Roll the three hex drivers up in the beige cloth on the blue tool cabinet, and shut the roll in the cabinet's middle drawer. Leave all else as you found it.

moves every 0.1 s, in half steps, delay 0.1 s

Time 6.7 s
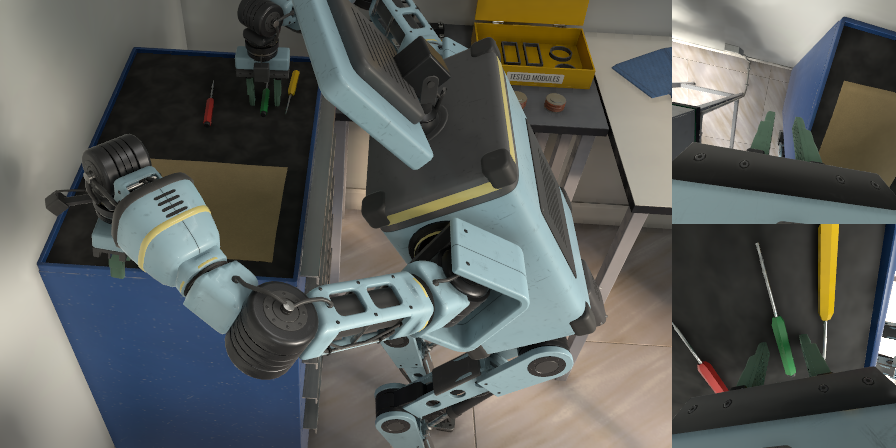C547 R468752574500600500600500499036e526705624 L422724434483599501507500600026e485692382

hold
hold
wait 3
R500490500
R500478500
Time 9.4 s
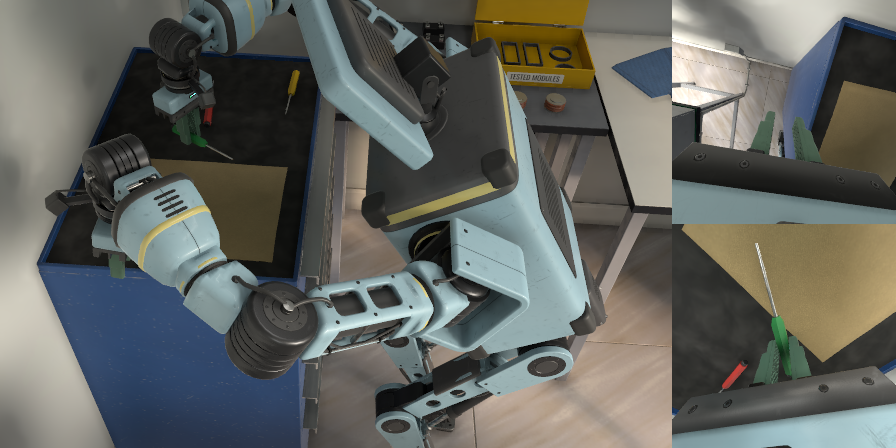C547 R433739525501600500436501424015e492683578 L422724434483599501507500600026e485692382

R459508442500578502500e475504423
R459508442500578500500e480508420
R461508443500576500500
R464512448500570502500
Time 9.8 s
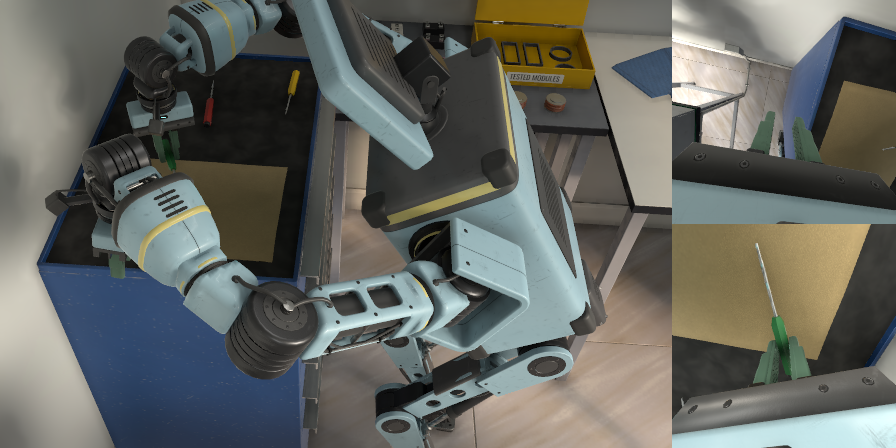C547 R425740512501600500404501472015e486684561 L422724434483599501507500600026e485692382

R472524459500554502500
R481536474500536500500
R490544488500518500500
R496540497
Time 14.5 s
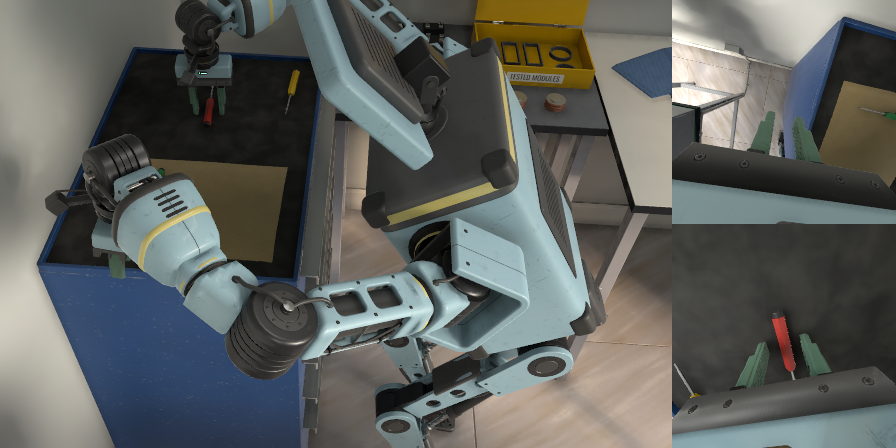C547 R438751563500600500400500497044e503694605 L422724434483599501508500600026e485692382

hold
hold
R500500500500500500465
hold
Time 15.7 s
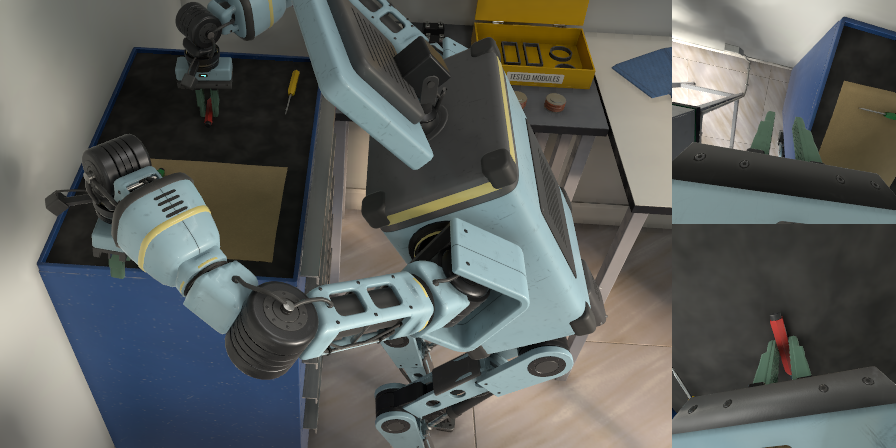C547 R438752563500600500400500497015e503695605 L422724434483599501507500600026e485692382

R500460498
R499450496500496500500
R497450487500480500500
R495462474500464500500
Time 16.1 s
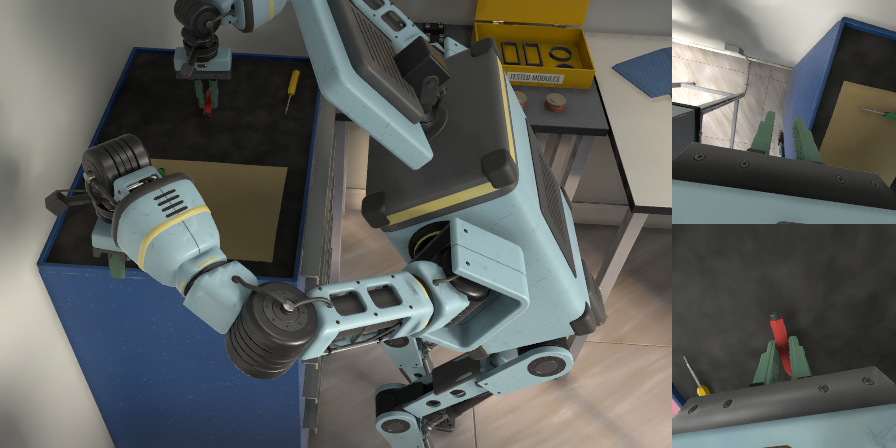C547 R438745563500600500400500496015e504692604 L422724434483599501507500600026e485692382

R494478462502446500500e483488474
R491490453502432500500e479492471
R490494449500426500500e477498471
R490494449498426500500
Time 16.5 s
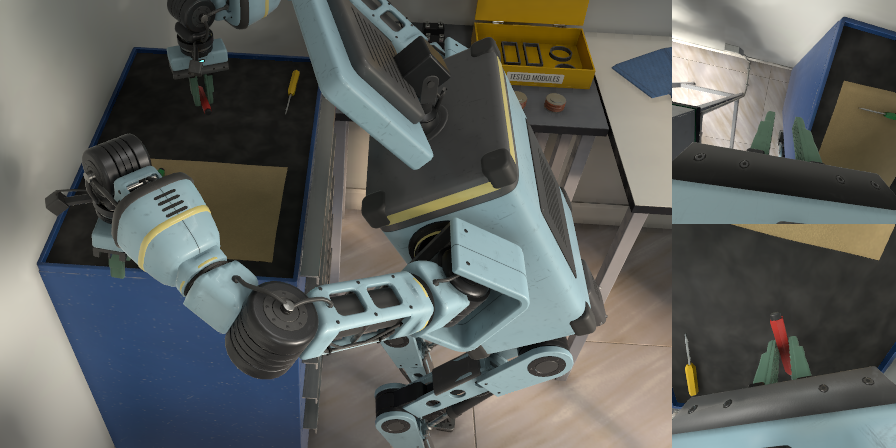C547 R437739557500600500406500466015e500690599 L422724434483599501507500600026e485692382

R490496449500424500500
R490494449500424502500
R490494449500424502500
R490494449500424500500
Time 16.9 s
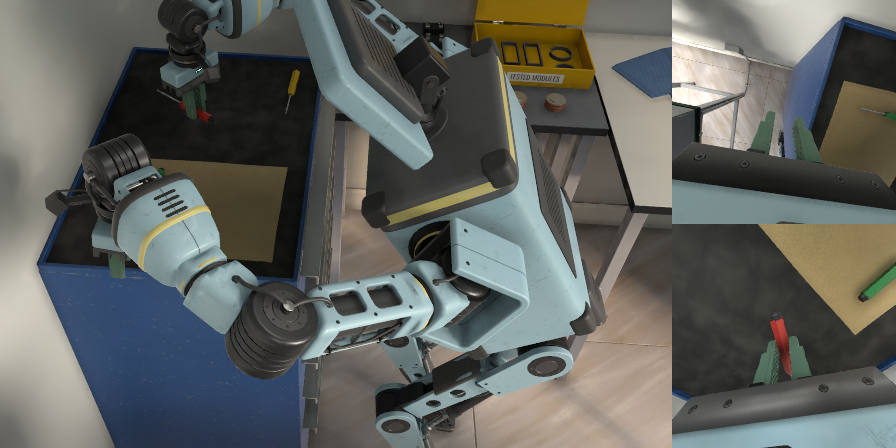C547 R435738545500600500444500417015e495691592 L422724434483599501507500600026e485692382

R491498447500424500500
R491500447500426500500
R490502449500426500500e480504461
R490504451500424500500e481504461
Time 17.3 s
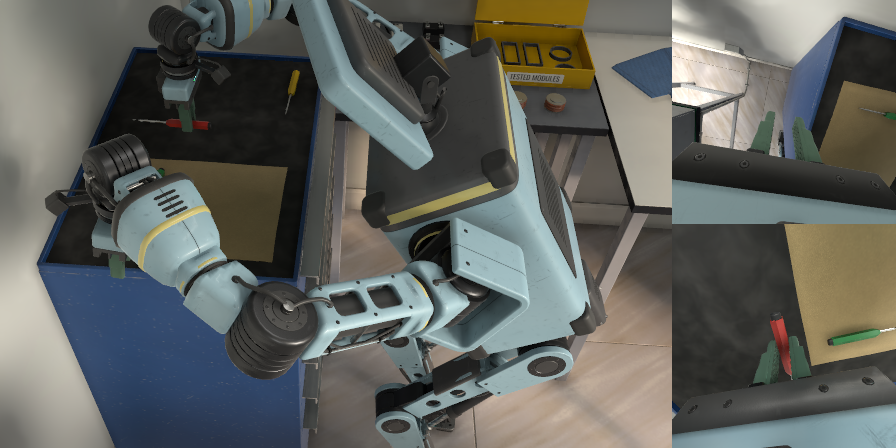C547 R433737533500600500497500400015e490692584 L422724434483599501507500600026e485692382

R490506449500424502500e481506461
R490508449500424502500
R490508449500424500500
R490508449500424500500
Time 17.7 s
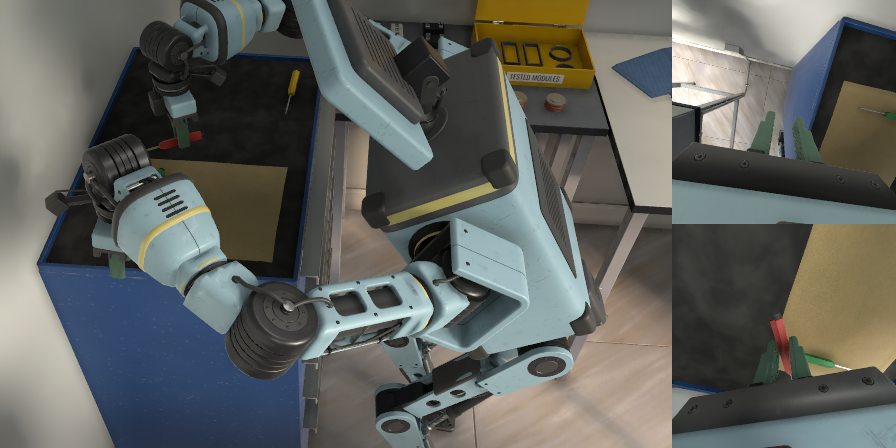C547 R430739522500600500551500414015e486694576 L422724434483599501507500600026e485692382

R491508447500424502500
R490508449500426502500
R492508451500428500500
R493516458500434500500
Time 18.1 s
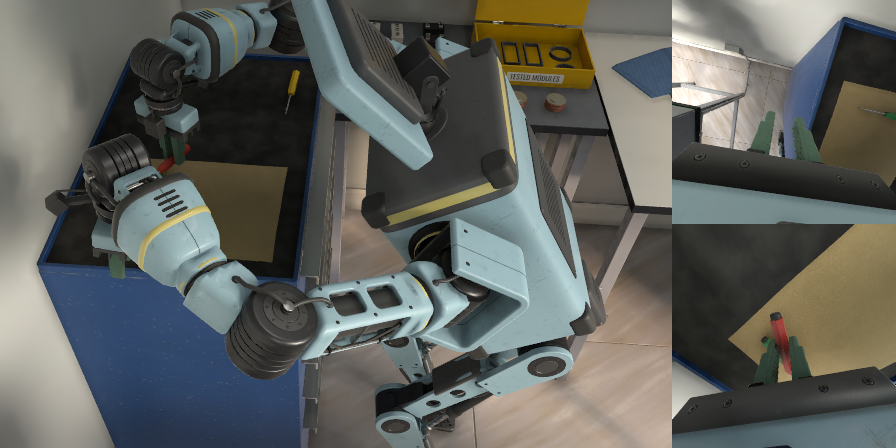C547 R428740511500600499589500455015e482697566 L422724434483599501507500600026e485692382

R492526468500452500500
R494536480500470500500
R498542491500486500500
R500538498
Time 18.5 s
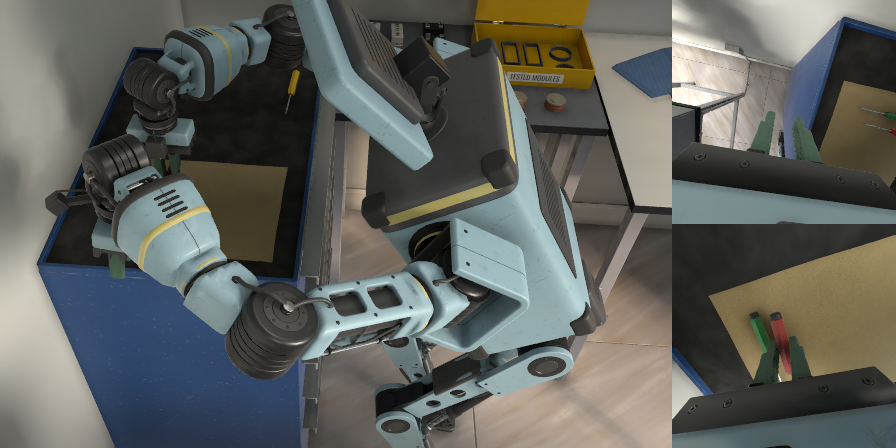C547 R427744504501600500599499488015e479700560 L422724434483599501507500600026e485692382

R500526500
R500514500500500500500
hold
R500502500500500500510
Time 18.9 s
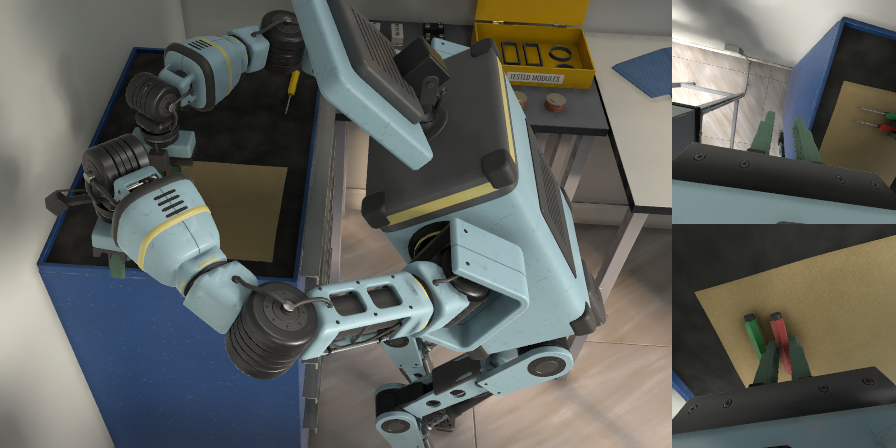C547 R427751504501600500600499492015e479703560 L422724434483599501508500600026e485692382

R500500500500500500508
hold
hold
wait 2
R500490500
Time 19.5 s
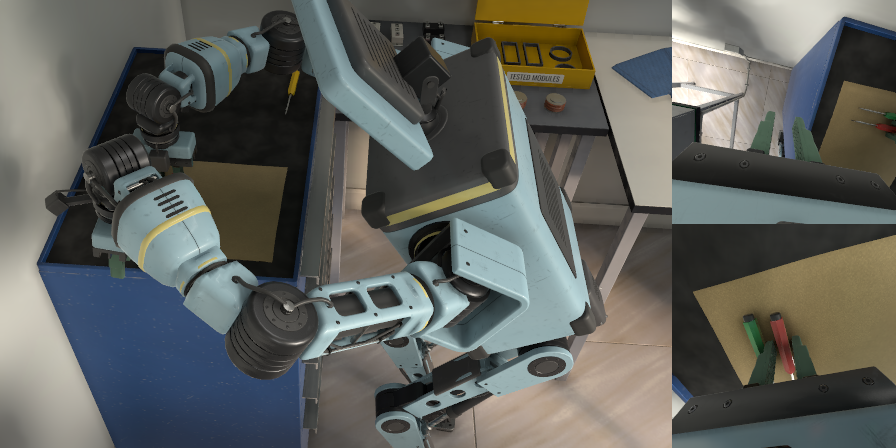C547 R427752504501600500600499492023e479704560 L422724434483599501507500600026e485692382

R500478502
R503460505
R508448510500500500521
R519452528e514466530
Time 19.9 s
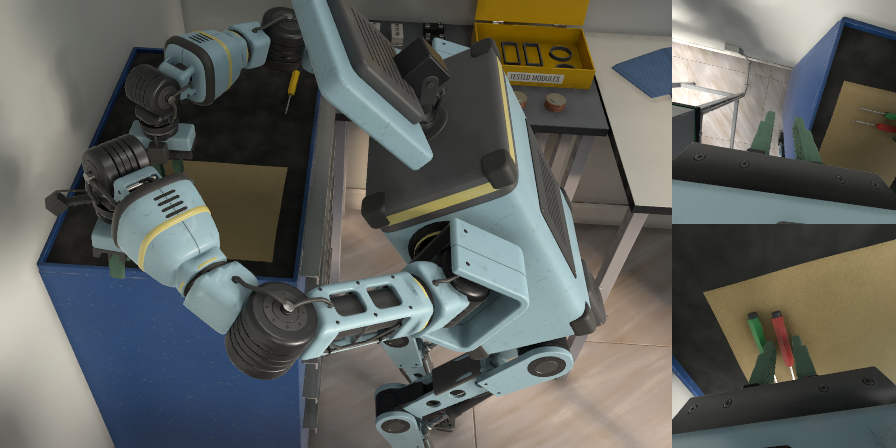C547 R427746504500600500600500492023e479702560 L422724434483599501507500600026e485692382

R534466552e520472561
R546478575
R555486587
R558490592500502500500
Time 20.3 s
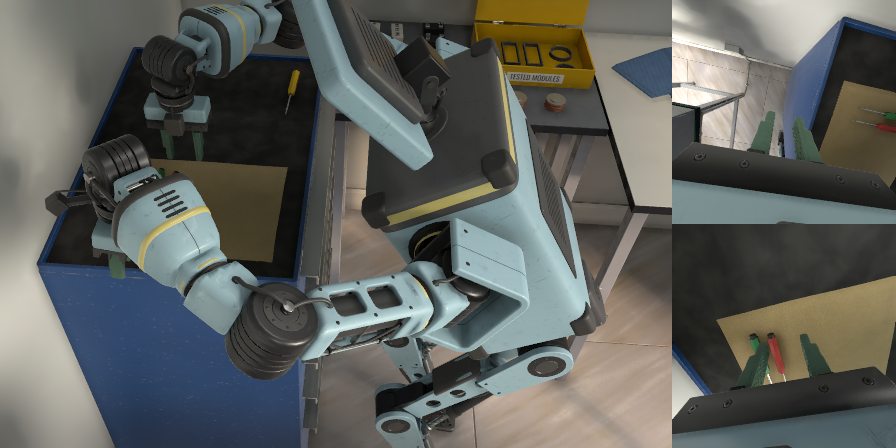C547 R435739517500600500600500492044e483696572 L422724434483599501508500600026e485692382

R560492592
R561490590
R559492590
R558494592502502498500e561504580
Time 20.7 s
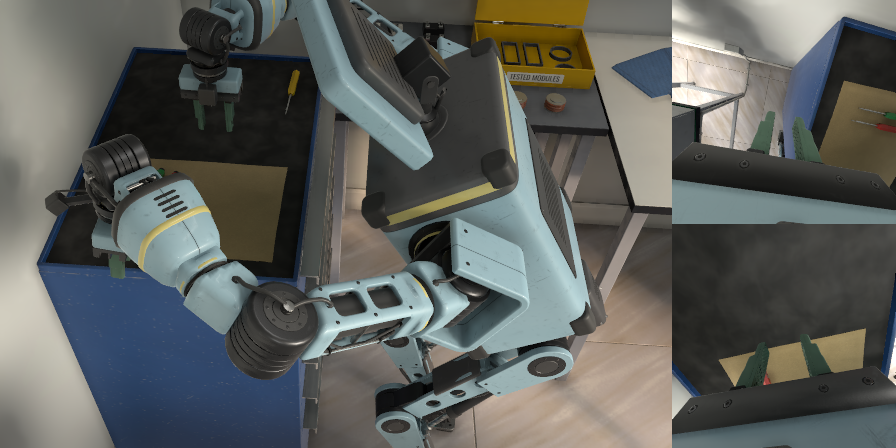C547 R448737536500600499600500492044e493696594 L422724434483599501508500600026e485692382

R558496592e568506577
R558500592500502500500e574514577
R558506592
R558506592
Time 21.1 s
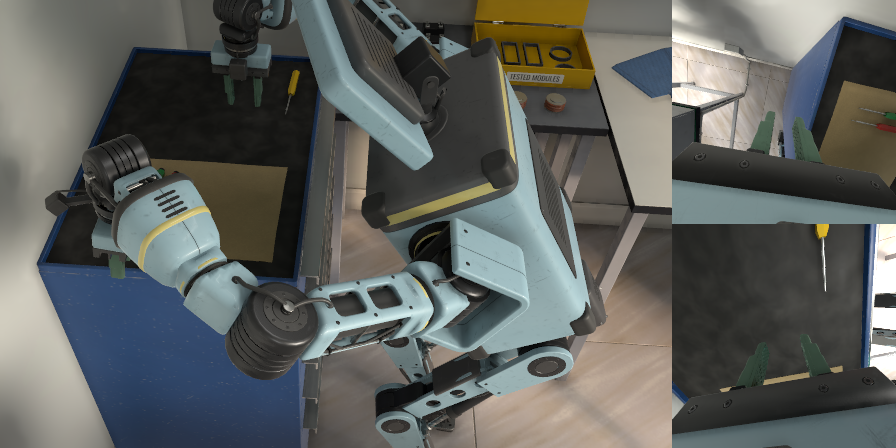C547 R461736556499600500600501490044e508699611 L422724434483599501507500600026e485692382

R558506592500502498500
R558506592
R559506590
R556510585
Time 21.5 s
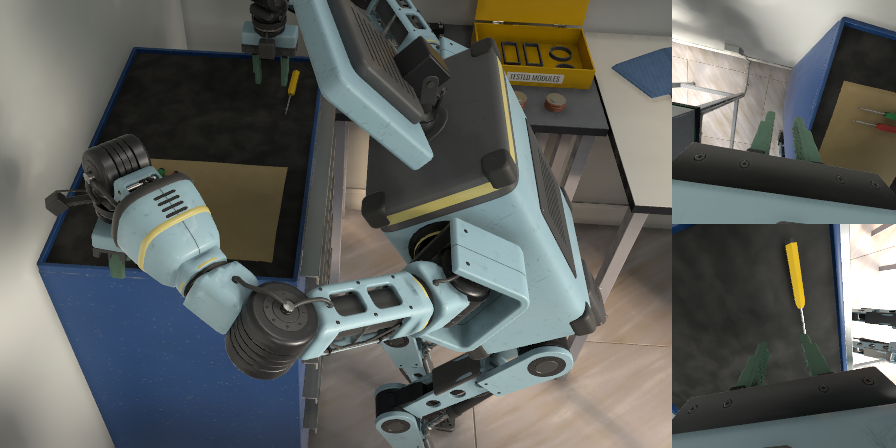C547 R473738576500600499599500489044e525705624 L422724434483599501508500600026e485692382

R549514578502502500500
R535524556
R522530533
R509528514
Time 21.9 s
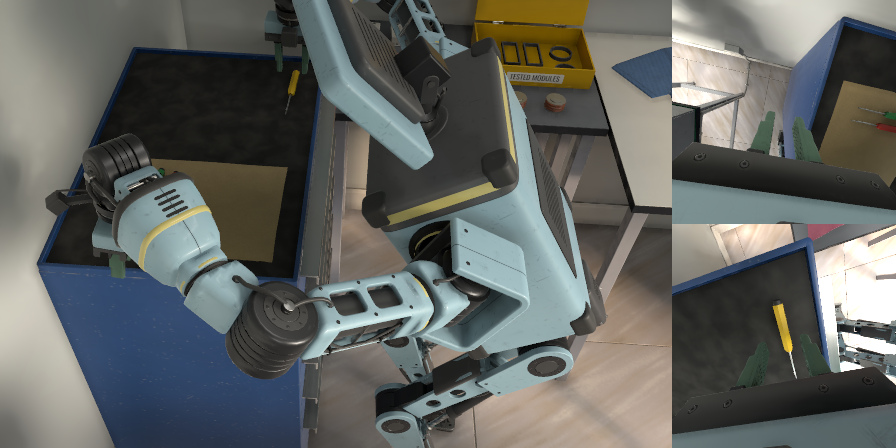C547 R483742590499600500599501488044e542713631 L422724434483599501508500600026e485692382

R501520504
R498510500
hold
hold
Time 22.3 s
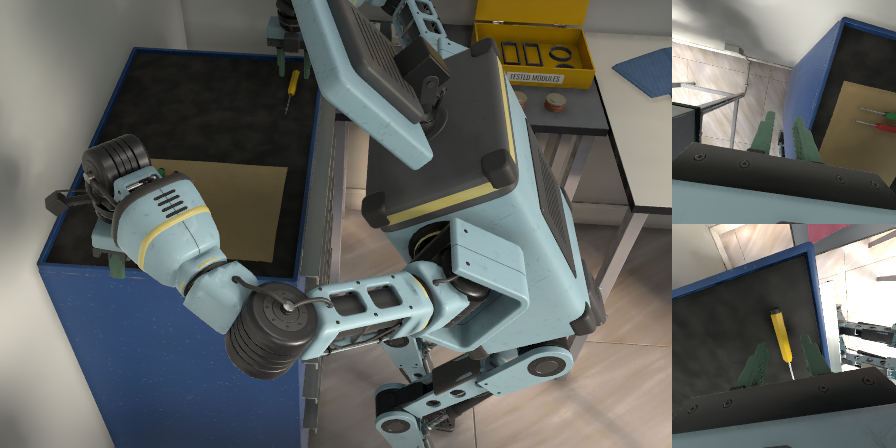C547 R483745591499600500599501488044e544715632 L422724434483599501507500600026e485692382

R500504500
R498510502
R497516504500502498500
R497522504
R498524502
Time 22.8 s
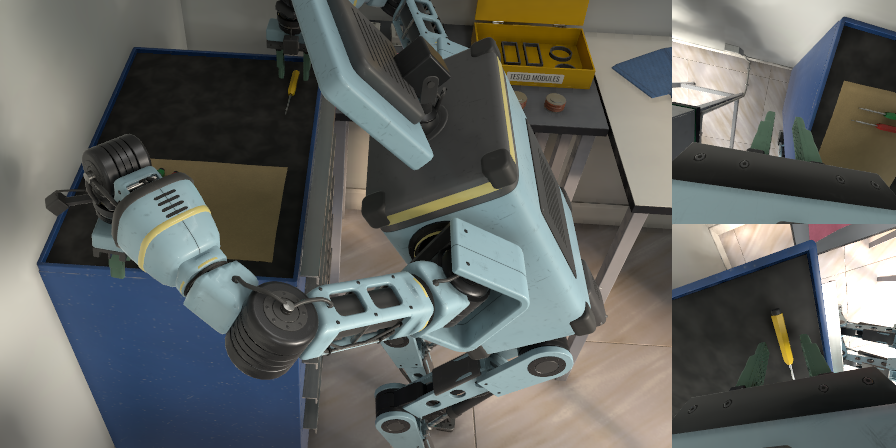C547 R483747591500600500599500488044e544715632 L422724434483599501507500600026e485692382

R498522500
R500516500
R500510500
hold
